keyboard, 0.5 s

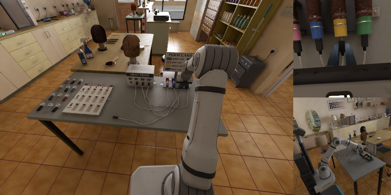R 276 550 700, 4 95 32, 99 0 -11, 13. Base. Camera 609, 0 69 72, 100 0 0

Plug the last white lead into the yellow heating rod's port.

> d1 r1 w13 x13
